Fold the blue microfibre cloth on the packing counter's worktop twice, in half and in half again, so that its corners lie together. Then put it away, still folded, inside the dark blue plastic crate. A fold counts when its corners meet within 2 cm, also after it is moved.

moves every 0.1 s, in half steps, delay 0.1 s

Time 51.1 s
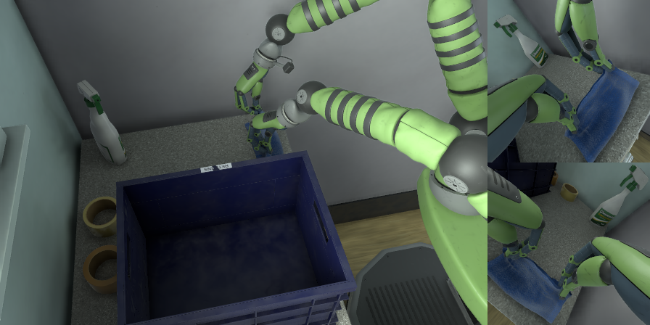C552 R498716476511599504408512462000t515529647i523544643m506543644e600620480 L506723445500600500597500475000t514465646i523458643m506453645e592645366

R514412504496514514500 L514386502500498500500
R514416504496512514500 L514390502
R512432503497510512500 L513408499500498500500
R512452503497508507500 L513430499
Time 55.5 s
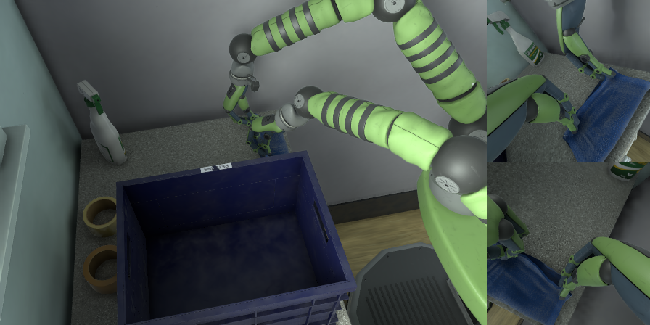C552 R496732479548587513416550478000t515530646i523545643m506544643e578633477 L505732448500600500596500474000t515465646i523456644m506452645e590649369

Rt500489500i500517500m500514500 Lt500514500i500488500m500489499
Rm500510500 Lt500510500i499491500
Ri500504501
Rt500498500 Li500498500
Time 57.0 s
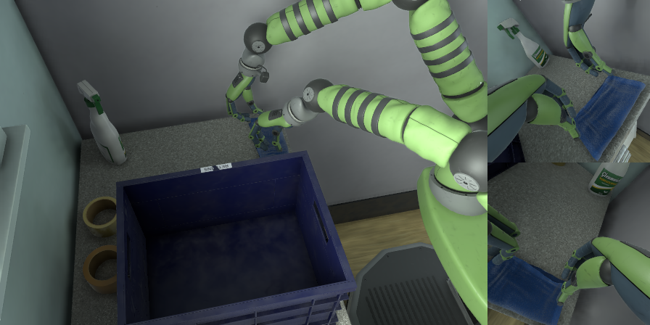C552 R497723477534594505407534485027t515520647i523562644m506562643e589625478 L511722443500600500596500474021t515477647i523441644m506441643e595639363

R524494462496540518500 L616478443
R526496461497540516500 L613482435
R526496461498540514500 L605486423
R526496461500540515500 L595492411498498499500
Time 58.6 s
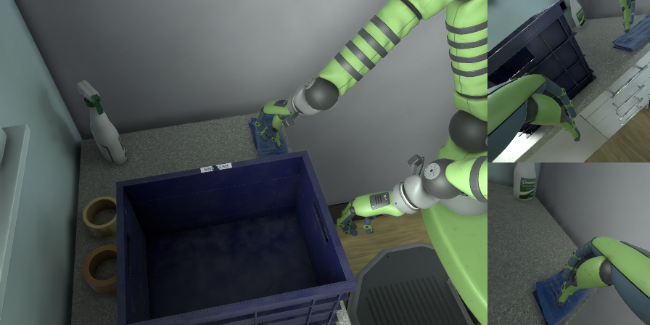C552 R510722449492600497431496572027t515520647i523562644m506562643e606611462 L560719374500600500600500497021t515477647i523441644m506441643e640605319

R522498462508534510500 L506500481498496499500
R516498474506524507500e479504479
hold
hold
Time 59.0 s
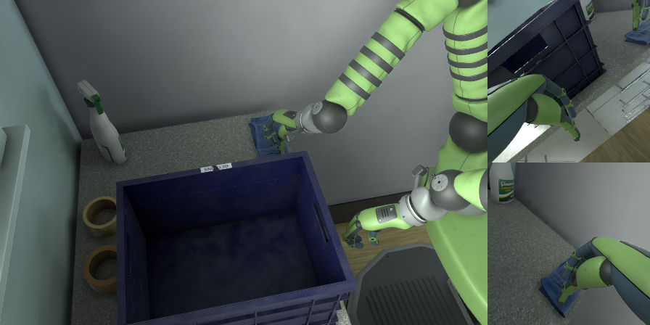C552 R513722442485599504447488584027t515520647i523562644m506562643e602611456 L561720369500600500600500502021t515477647i523441644m506441643e642605315

hold
hold
L503498499
hold
hold
R502500501
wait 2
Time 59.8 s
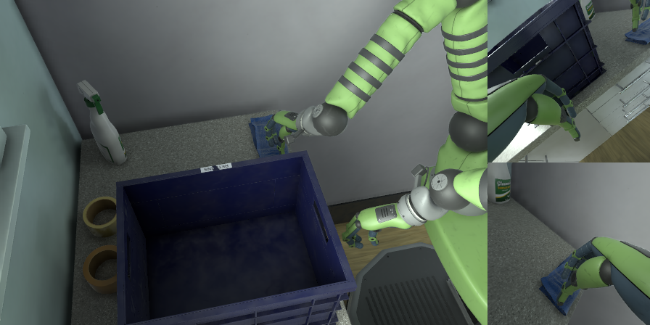C552 R513722442485599505449488585027t515520647i523562644m506562643e601611456 L561720369500600500600500502021t515477647i523441644m506441643e642605316

R501514498
R501532498
R500550496
R500556496
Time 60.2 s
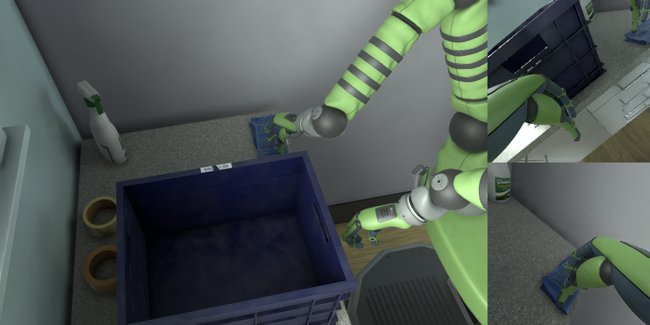C552 R513725442485599505449488585027t515520647i523562644m506562643e600612455 L561720369500600500600500502021t515477647i523441644m506441643e642605316

R501554494
R500546496
R502532496
R501518498
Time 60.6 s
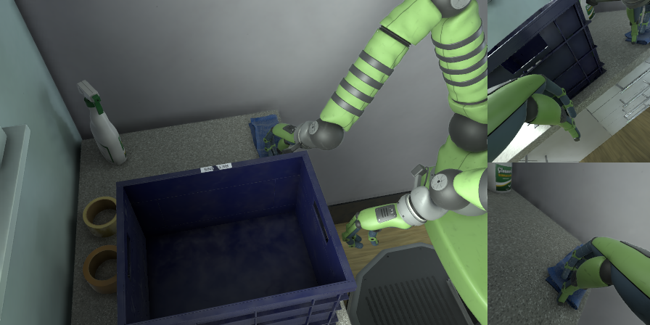C552 R513734442485599505449488585027t515520647i523562644m506562643e593614451 L561720369500600500600500502021t515477647i523441644m506441643e642605316

Ri500501500
Rt500503500i500496500m500498501
Rt500505500i500494500m500496501
Rt500505500
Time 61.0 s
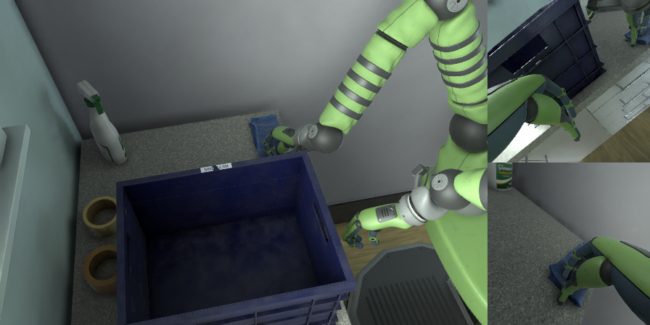C552 R513736441485599505449488585027t515520647i523562644m506562643e592615451 L561720369500600500600500502021t515477647i523441644m506441643e642605316

Rt501505500i500494500m500495500
Rt501505500i500494500m500495500
Rt501505500i500494499m500495500
Ri500493500m500496501
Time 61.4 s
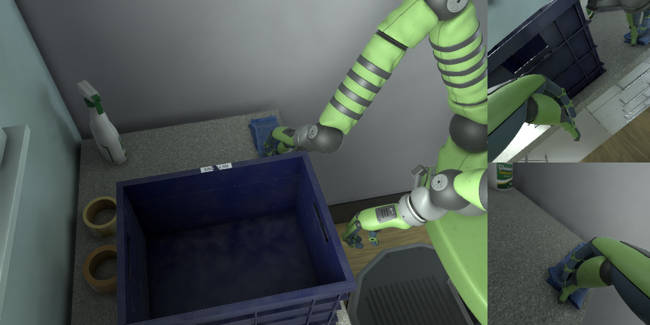C552 R513736441485599505449488585018t514522646i523554644m506557643e592615451 L561720369500600500600500502021t515477647i523441644m506441643e642605316

Rt501505500i500494500m500496501
Ri500494500m500496501
Rt500505500i499493499m500495500
Rt500505499i499493499m500495500
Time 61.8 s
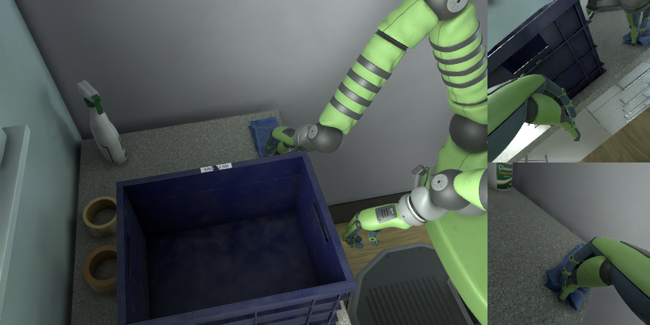C552 R513736441485599505449488585010t515525646i524548644m506551643e592615451 L561720369500600500600500502021t515477647i523441644m506441643e642605316

Rt500505500m500496501
Rt500501500i500499500m500499501
Rt500505500i499496498m500499500
R504506500t500511500i498493497m500498499
Rt501515500i497491496m499497499
R504502500m499497499
R503490497494506495500
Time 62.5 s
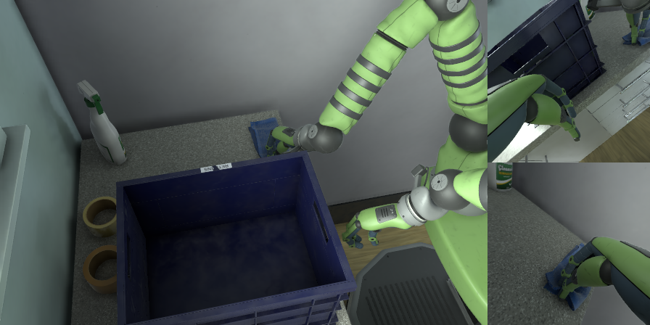C552 R513736441484599505449488585004t515526647i524544644m506547643e592615451 L561720369500600500600500502021t515477647i523441644m506441643e642605316

R503472497488512492500
R502452501481518489500
R500436504477522487500
R498432514475524487500
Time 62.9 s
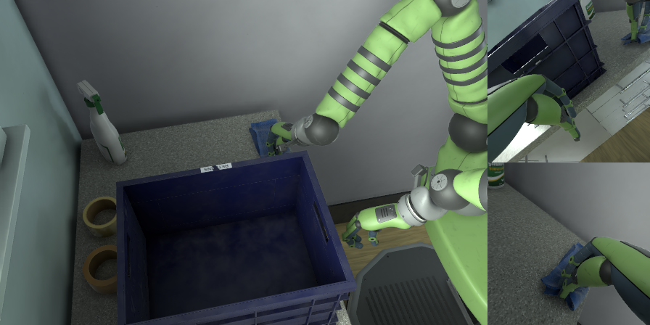C552 R513731441489599498455497589003t514527647i523544644m506547643e594614453 L561720369500600500600500502021t515477647i523441644m506441643e642605315

R494434524475526487500
R493444530479522488500
R493454530484518493500
R497472521491512496500
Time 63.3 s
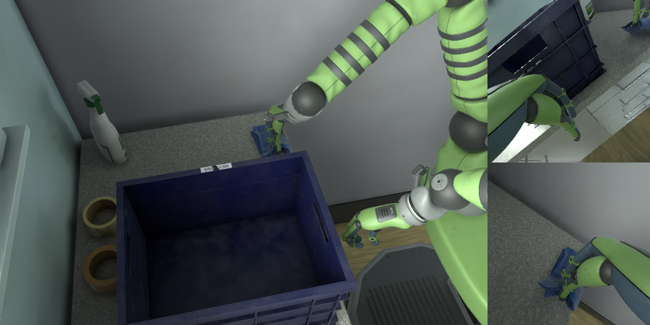C552 R512720444495599485469513594003t514527647i523543644m506547643e600612459 L561720369500600500600500502021t515477647i523441644m506441643e642605316

R500486509496506498500
hold
hold
hold
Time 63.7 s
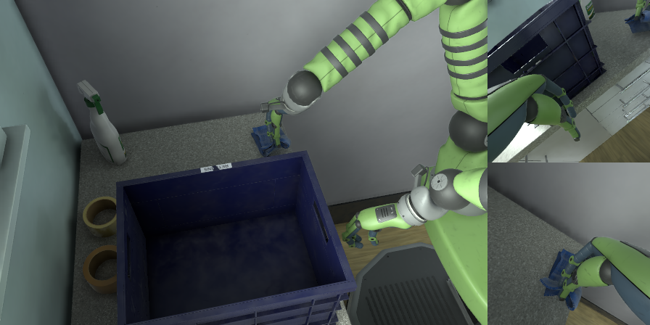C552 R512718446496598483473516595003t514527647i523543644m506547643e601612460 L561720369500600500600500502021t515477647i523441644m506441643e642605316

R496500523496500498500
R491500544492500494500
R483504571486502492500
R478510582483502488500
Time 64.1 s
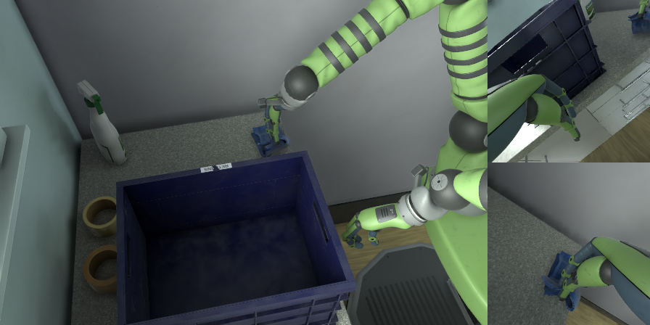C552 R511718451498598480473519594003t514527647i523543644m506547643e601613461 L561720369500600500600500502021t515477647i523441644m506441643e642605316

R479522585483500488500
R481530577486498487500
R485534563488498488500
R488534550491498491500
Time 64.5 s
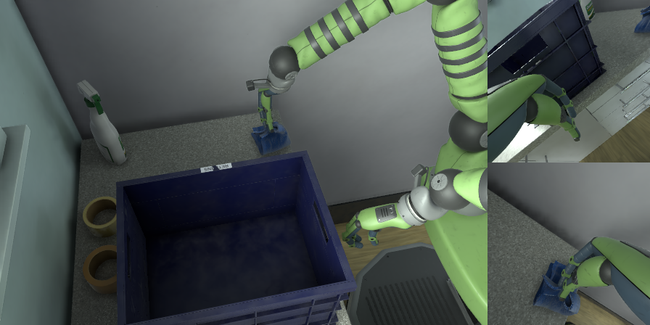C552 R507722464506595470475530592003t514527647i523543644m506547643e598615465 L561720369500600500600500502021t515477647i523441644m506441643e642605316

R493522530
hold
R502500501500500500500
hold
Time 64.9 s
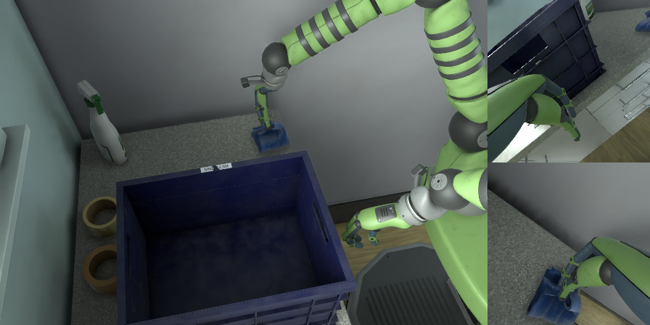C552 R506726469509594467475534591003t514527647i523543644m506547643e593618467 L561720369500600500600500502021t515477647i523441644m506441643e642605316

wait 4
R503496497
hold
hold
hold
R499502513500498500500
R497508527500494500500
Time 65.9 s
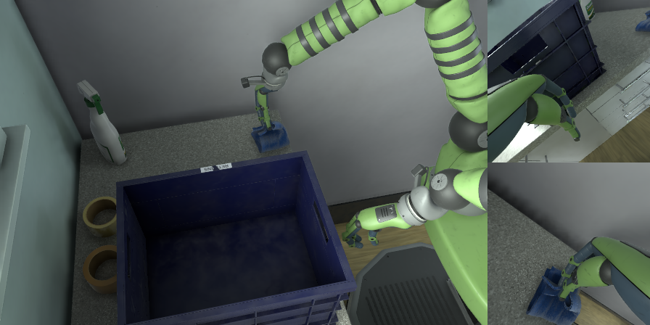C552 R506726469509594467475534591003t514527647i523543644m506547643e593618467 L561720369500600500600500502021t515477647i523441644m506441643e642605316

R496514533
R496518529500496500500
R497514516500498500500t501508500i499499498m500502499
Rt501498500i500511499m501510500
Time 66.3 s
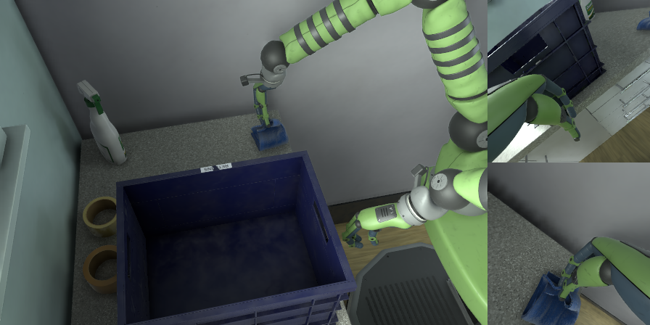C552 R506728474510594467473534590003t514527647i523543644m506547643e592619468 L561720369500600500600500502021t515477647i523441644m506441643e642605316

Rt501492500i500514499m501514500
Rt501490500i500518500m500514501
Rm500508501
Ri500506501
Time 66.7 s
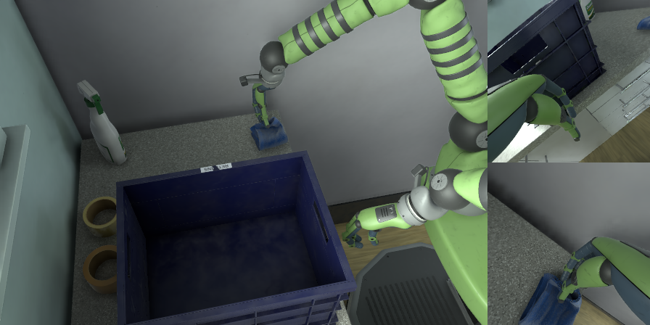C552 R505730475510594467473534590022t515522647i523557643m506560643e591619468 L561720369500600500600500502021t515477647i523441644m506441643e642605316

hold
R503494499t500497500i500502500m500503500
R503484499504498502500t500492500i500507500m500507500
R503470497510494502500
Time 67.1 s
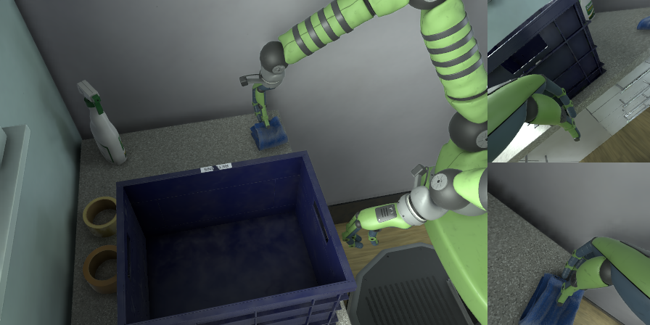C552 R505730475510594467472534590031t515518647i523564644m506564644e591619468 L561720369500600500600500502021t515477647i523441644m506441643e642605316

R505458489519490506500
R509452480525488509500
R512456473526486512500
R513466471522488510500
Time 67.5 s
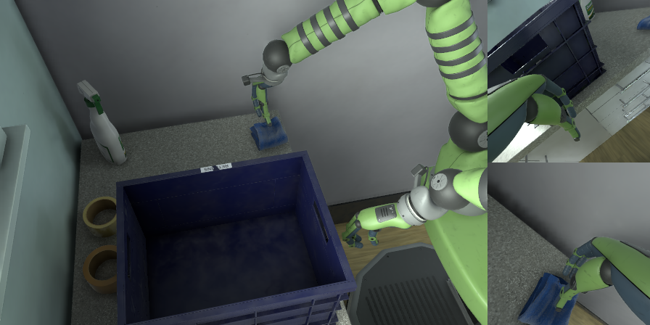C552 R505724474509597477467525591044t515511647i523570644m506570644e595617466 L561720369500600500600500502021t515477647i523441644m506441643e642605316

R510480478515492507500
hold
hold
hold
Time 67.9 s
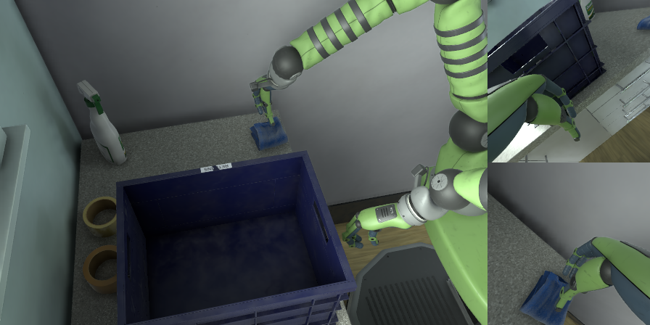C552 R507720471505599487461514591045t515511647i523570644m506570644e599614465 L561720369500600500600500502021t515477647i523441644m506441643e642605316

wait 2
R504508500505502502500t500504500i500494500m500494500
R504520500511504505500t500508500
R506532501516506507500t500503500i500494500m500494500
R506538501518508508500t500504500i500496500m500496500
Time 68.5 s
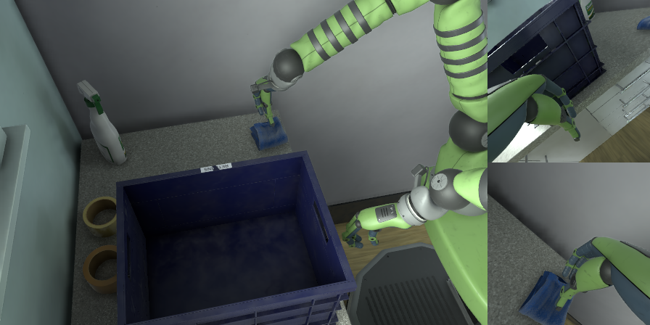C552 R507721471504599490462511592037t515514647i523566644m506566644e598615464 L561720369500600500600500502021t515477647i523441644m506441643e642605316

R506540501515506505500t500500499i500498500m500499500
R504536500512504503500t500505500i499496499m500498499
R503532499t500503500i500500499m500500499
R503526499
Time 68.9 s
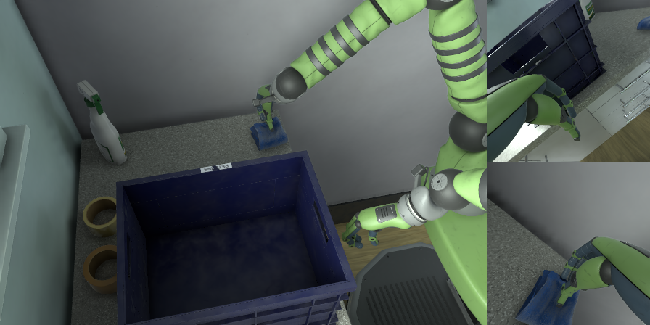C552 R507728472501600499465501594030t515518647i523562644m506563644e594616461 L561720369500600500600500502021t515477647i523441644m506441643e642605316

R503520499i500501500
hold
R503504499
hold
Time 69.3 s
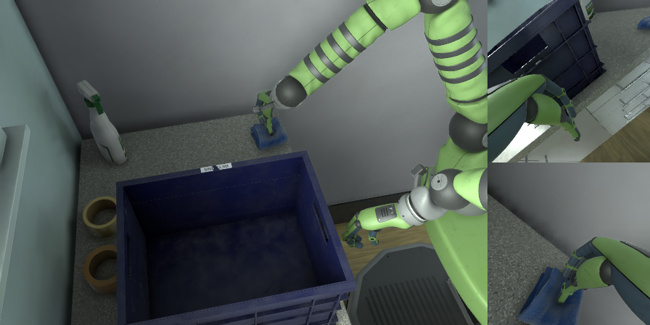C552 R507733472501600500465500594028t515520647i523562643m506563643e592617460 L561720369500600500600500502021t515477647i523441644m506441643e642605316

Rt500505500i500496501m500496501
hold
Rt500505500i500496500m500496500
Rt500505500i500494500m500494500
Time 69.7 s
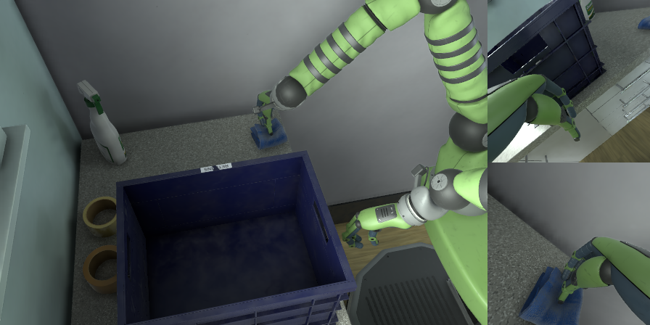C552 R507733472501600500465500594022t515523647i523559644m506560644e591617460 L561720369500600500600500502021t515477647i523441644m506441643e642605316

Rt500505500i500494500
Ri500494500m500495500
Rt500505499i500493499m500494499
Ri500493499m500494499
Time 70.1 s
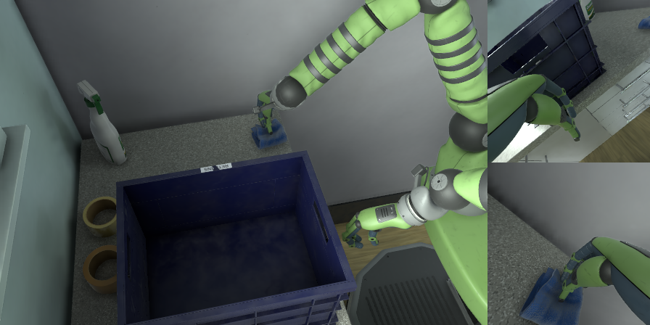C552 R507733472501600500465500594014t515525647i523554645m506555644e591617460 L561720369500600500600500502021t515477647i523441644m506441643e642605316

Rt500505499i500493499m500494499
Rt500499500i500493499m500494500
Ri499498499m500494500
Rm500494499
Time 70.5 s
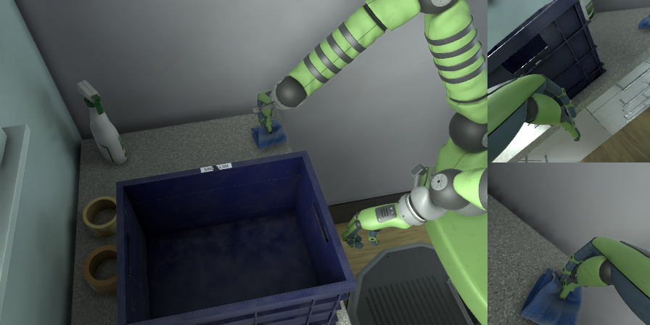C552 R507733472501600500465500594008t515526646i524549645m506549645e591617460 L561720369500600500600500502021t515477647i523441644m506441643e642605316

Rm500493499
Ri500498499m500498499
Rt501506500i499495498m499497498
Rt501511500i499492497m499496497
Rt501514500i498491497m499495497
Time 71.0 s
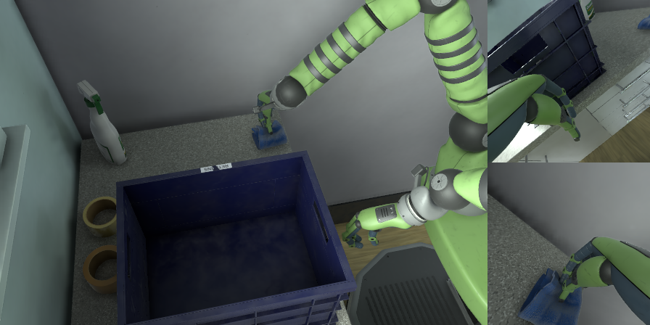C552 R507733472501600500465500594008t515525646i523549644m506547645e591617460 L561720369500600500600500502021t515477647i523441644m506441643e642605316

Ri498492497
R502488496496500500500
R502470495490500498500m500495498
R502454490481500494500
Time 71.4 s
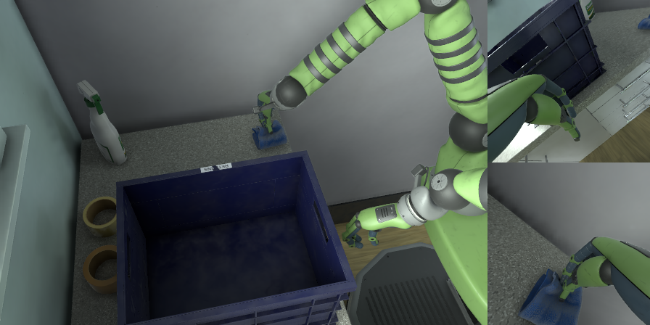C552 R507732472501600500465501594005t514526646i523547644m506546644e592617460 L561720369500600500600500502021t515477647i523441644m506441643e642605316

R505450485474500490500
R503458484475500491500
Rt502513500
R501488494
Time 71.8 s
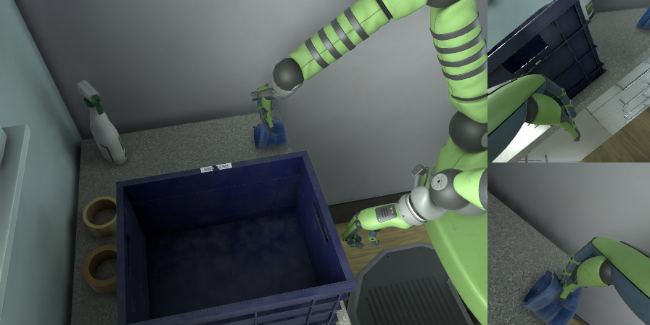C552 R508725469505599486466514593005t514526647i523546644m506545644e596615463 L561720369500600500600500502021t515477647i523441644m506441643e642605316

R501494498498500499500
R503496499
hold
hold
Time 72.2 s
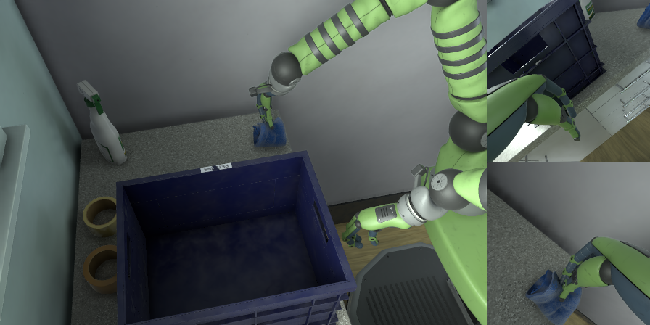C552 R508724469506598484466517592004t514526647i523546644m506545644e597615464 L561720369500600500600500502021t515477647i523441644m506441643e642605316

hold
R499510506502496501500
R497522512504492502500
R494534513507490503500
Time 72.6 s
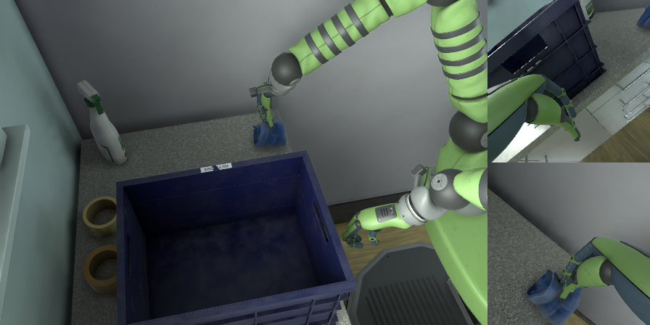C552 R508725469506599484465517592004t514526647i523546644m506545644e597615464 L561720369500600500600500502021t515477647i523441644m506441643e642605316

R495536506509488504500
R496530494513488506500
R498522484513490506500
R501510483510494507500t501508500i500499498m500501498
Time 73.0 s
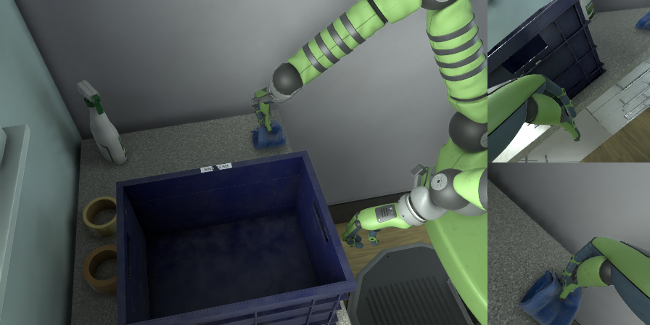C552 R506731470505599491458511590004t515527647i523546644m506545644e594617463 L561720369500600500600500502021t515477647i523441644m506441643e642605316

Rt500499500i500509499m500511499
R502500496502498501500t500492500i500516500m500516500
R501498498t500490500i500515501m500515501
Rm500510501
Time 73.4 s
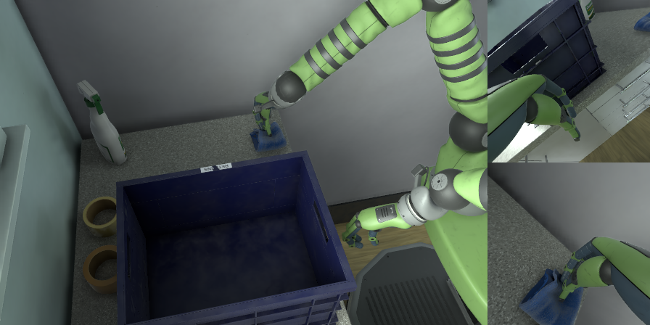C552 R506732469503600494456507590019t515523647i523558643m506557643e593616461 L561720369500600500600500502021t515477647i523441644m506441643e642605316

Rt500497500m500504500
Rt500499500
R503494499t500497500i500503500m500503500
R503478497500504500500t500495500i500505500m500505500
R505460494500508500500
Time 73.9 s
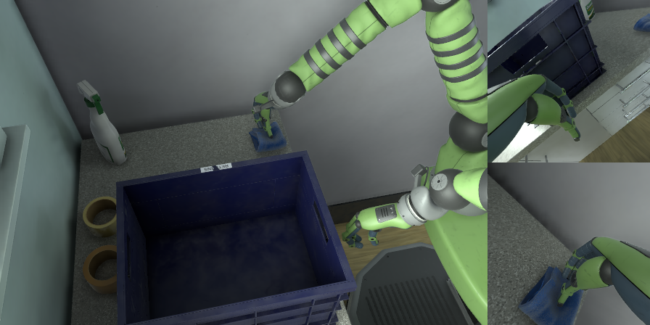C552 R506732469504600494456507589031t515518647i523564644m506564644e593617461 L561720369500600500600500502021t515477647i523441644m506441643e642605316

R506446492500510500500
R506446492500510500500
R505462494500508500500
hold
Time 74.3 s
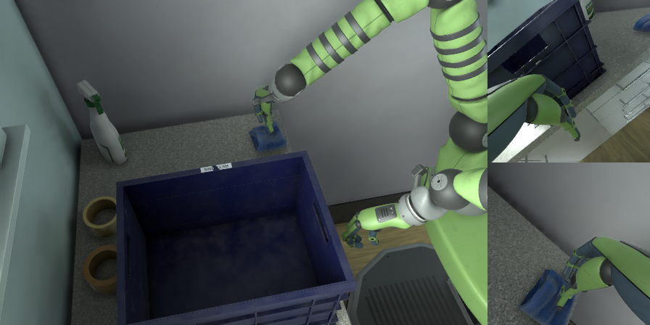C552 R507724468503600494461507592040t515514647i523569644m506569644e596615462 L561720369500600500600500502021t515477647i523441644m506441643e642605316

hold
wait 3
R502498501
hold
hold
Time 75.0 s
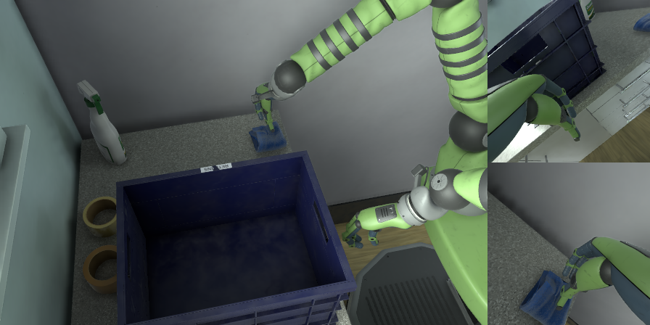C552 R507722467503600493462507592040t515514647i523569644m506569644e597615462 L561720369500600500600500502021t515477647i523441644m506441643e642605316

R496504500501504492500t500496499i500504500m500504500
R489510500501508483500
R484516502502510477500
R482516501501510474500
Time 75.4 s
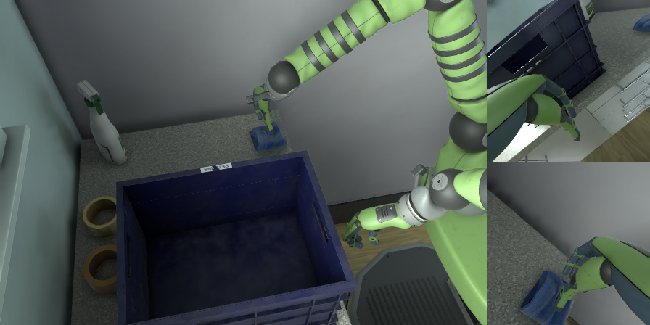C552 R506724468509599494466509593046t515511646i523572644m506572644e594616461 L561720369500600500600500502021t515477647i523441644m506441643e642605316

R484516502501510474500
R487514501500510476500
R492510499
hold
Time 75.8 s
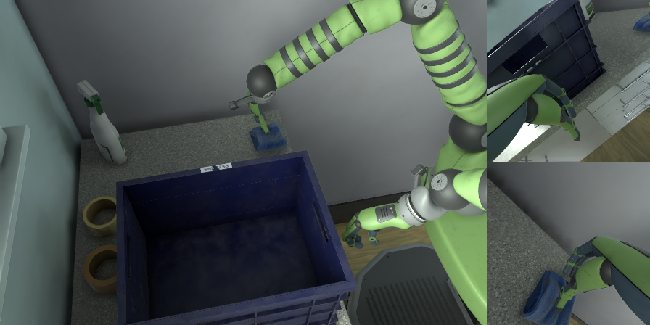C552 R503727468524597493473514595047t515511646i523573644m506573644e583621457 L561720369500600500600500502021t515477647i523441644m506441643e642605316

R501498498501500498500
hold
hold
R494500499504500486500
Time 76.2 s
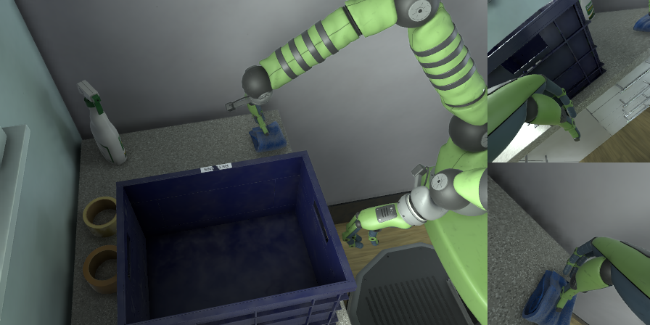C552 R503727468526596493474514595047t515511646i523573644m506573644e581623457 L561720369500600500600500502021t515477647i523441644m506441643e642605316

R483500499508502473500
R475502497511502461500
R472502494511500457500
R474504495511500457500
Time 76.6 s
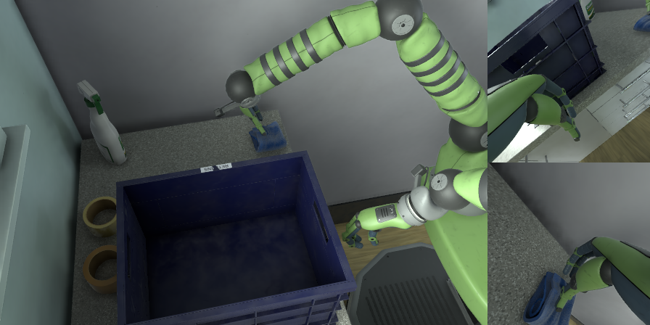C552 R501727468541591497477514596047t515511646i523573644m506573644e573628453 L561720369500600500600500502021t515477647i523441644m506441643e642605316

R474504495511500457500
R475504497511500457500
R475504497509500456500
R475506497509500456500
